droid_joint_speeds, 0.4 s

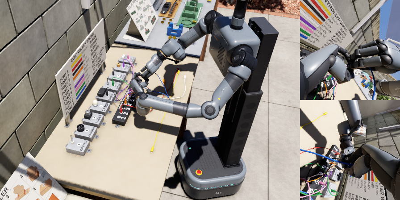R joints 36 24 -49 123 6 -90 1, 538 -9 243, 48 -37 -79, 60 80 -1, 9, tips 17 32 124, 24 58 125, 6 56 125, -13 40 67. L joints 35 29 -30 74 141 -64 -11, 546 -26 224, -60 -80 4, -78 58 -22, 0, tips 18 -33 107, 25 -55 109, 6 -45 64, -14 -43 56. Torso joints 743. Base. Camera 822 1434 1361, -16 -73 -66, -98 19 3

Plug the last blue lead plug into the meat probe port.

[0.00, 0.00, 0.00, 0.00, 0.00, 0.00, 0.00, 1.00, 0.003, 0.040, -0.013, 0.000, -0.011, -0.006, 0.000, -0.011, -0.008, 0.001, -0.001, -0.007, 0.00, 0.00, 0.00, 0.00, 0.00, 0.00, 0.00, 1.00, 0.000, 0.000, 0.000, 0.000, 0.000, 0.000, 0.000, 0.000, 0.000, 0.000, 0.000, 0.000, 0.000, 0.000, 0.000, 0.000]
